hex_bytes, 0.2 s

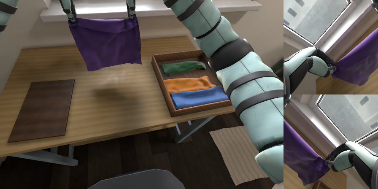R -24 213 453, -3 100 8, -20 -9 98, 0, tips 13 37 102, 17 47 104, 3 48 104. L -207 214 417, 0 100 8, 20 8 -98, 0, tips 13 -36 102, 17 -47 104, 3 -47 104. Base. Camera 493, 4 84 54, 100 -5 0

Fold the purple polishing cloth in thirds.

7FC7FC7FD800800800FFF8008008008008008008008008008048047FD800800800FFF800800800800800800800800800800800800
